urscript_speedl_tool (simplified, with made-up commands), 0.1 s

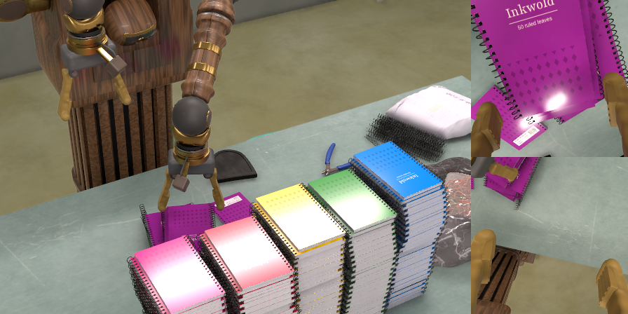R -245 747 1159, 0 100 0, -88 0 -48, 100. L -77 985 1167, -2 100 0, -100 -2 -7, 100. Camera 1108, 1 60 80, 100 -1 0

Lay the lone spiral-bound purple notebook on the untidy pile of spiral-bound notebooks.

right: speedl(in_tool([0.000, 0.000, 0.000, 0.00, 0.00, 0.00]), a=5)
right: rq_move(0)
left: speedl(in_tool([-0.116, 0.006, -0.133, 0.00, 0.00, 0.00]), a=5)
left: rq_move(0)
